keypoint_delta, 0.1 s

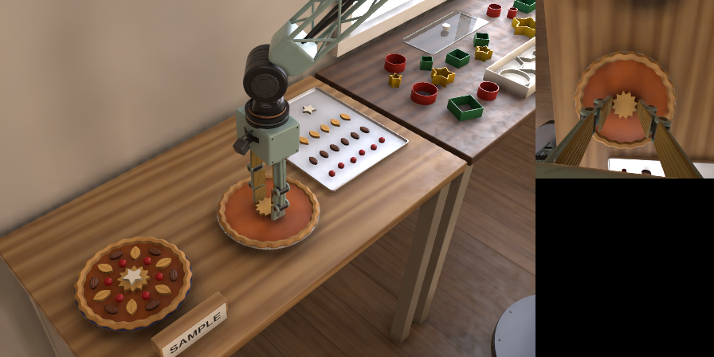R -4 934 956, 1 100 0, -59 0 81, 59. Camera 998, 0 67 74, 100 1 0

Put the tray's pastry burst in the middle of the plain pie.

R500505500507500491493500509
